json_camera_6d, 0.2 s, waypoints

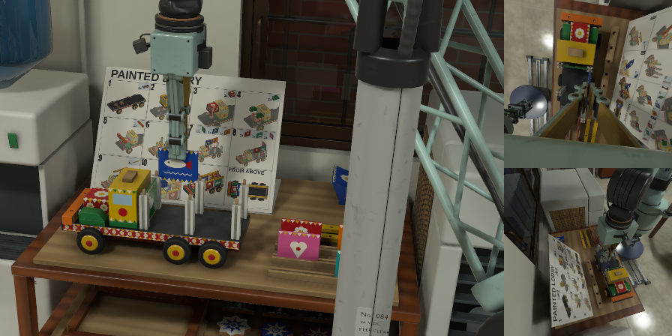R -146 -40 1457, -5 91 40, 15 -39 91, 3. Camera 756, 4 -92 -40
{"arm": {"position": [-0.146, -0.040, 1.457], "rotation": [-0.987, -0.106, 0.120, 0.152, -0.391, 0.908], "gripper": 0.003}}

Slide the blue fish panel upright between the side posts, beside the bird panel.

{"arm": {"position": [-0.147, -0.024, 1.465], "rotation": [-0.987, -0.107, 0.119, 0.152, -0.393, 0.907], "gripper": 0.000}}
